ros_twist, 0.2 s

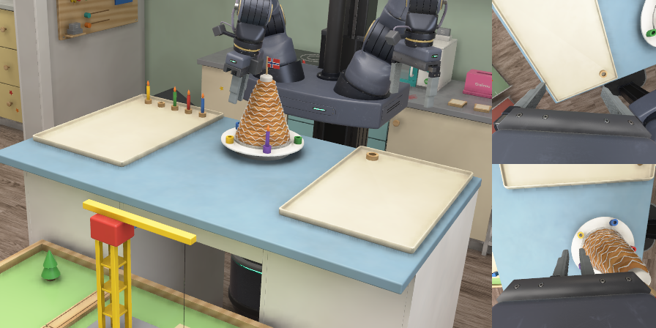R 559 0 165, 1 -18 -98, -100 -3 0, 20. L 432 400 218, 0 0 -100, -50 -87 0, 110. Base. Camera 2039 865 704, -80 -45 -39, -50 86 5

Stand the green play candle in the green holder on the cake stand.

right_twist: {linear: {x: -0.087, y: -0.211, z: 0.026}, angular: {x: 0.01, y: 0.00, z: 0.09}}
right_gripper: {position: 0.023}
left_twist: {linear: {x: 0.000, y: 0.000, z: 0.000}, angular: {x: 0.00, y: 0.00, z: 0.00}}
left_gripper: {position: 0.110}
cmd_vel: {linear: {x: 0.000, y: 0.000}, angular: {z: 0.00}}
